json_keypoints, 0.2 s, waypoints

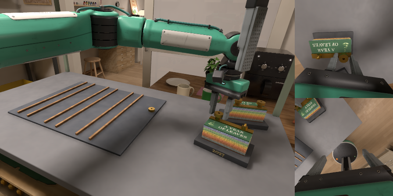R 498 -60 334, 0 0 -100, 0 -100 0, 110. L 731 172 106, 0 0 -100, -15 99 0, 36. Base. Camera 269 -131 387, 48 76 -43, 86 -51 4
{"right": {"points": [497.8, -60.0, 454.4, 497.5, 4.9, 334.4, 497.5, -125.1, 334.5]}, "left": {"points": [731.1, 171.8, 225.9, 726.3, 199.4, 105.9, 734.9, 143.8, 105.9]}, "base": [0.0, 0.0, 0.000]}

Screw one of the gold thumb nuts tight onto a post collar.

{"right": {"points": [497.6, -60.0, 454.2, 497.4, 4.8, 334.1, 497.4, -125.2, 334.3]}, "left": {"points": [731.5, 171.8, 225.7, 714.1, 193.8, 105.6, 747.9, 148.8, 105.7]}, "base": [0.1, -0.1, 0.000]}
